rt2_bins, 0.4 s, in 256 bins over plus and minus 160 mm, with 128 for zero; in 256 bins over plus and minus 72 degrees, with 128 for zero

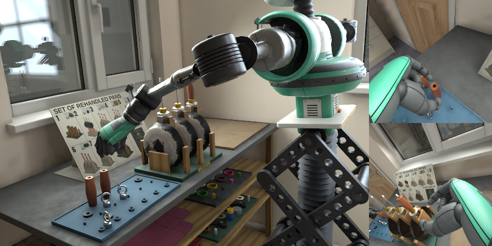R 389 -182 383, 2 88 -47, 100 -2 0, 21, tips 14 22 125, 15 72 126, 6 43 74, -10 40 66, -22 39 59. L 488 457 157, 37 -19 -91, -45 -89 1, 25, tips 15 -19 124, 15 -74 125, 7 -44 74, -10 -40 66, -22 -39 59. Base. Camera -275 1145 490, 55 -80 -25, -83 -56 -6

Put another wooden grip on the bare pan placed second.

0 128 128 128 128 128 128 199 128 128 128 128 128 128 128 128 128 128 128 128 128 128 128 128 132 118 128 128 128 189 128 128 128 128 128 128 128 128 128 128 128 128 128 128 128 128 128 128
